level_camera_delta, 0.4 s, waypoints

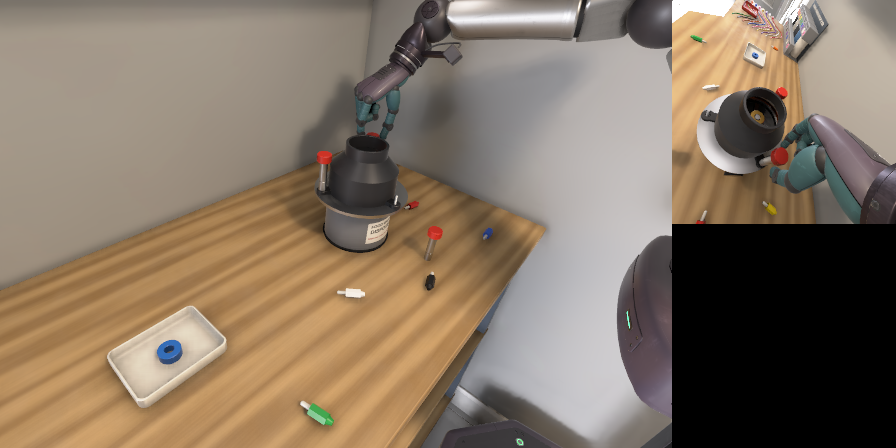R 102 287 727, 2 100 2, -89 3 -45, 19, tips 16 23 124, 15 71 126, 6 44 66, -10 41 58, -22 41 52. Base. Camera 483, 5 58 81, 100 -8 0

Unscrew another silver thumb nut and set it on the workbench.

R500502499501604502501t499499500i500500500m500499506r500499508l501498506 B500500500
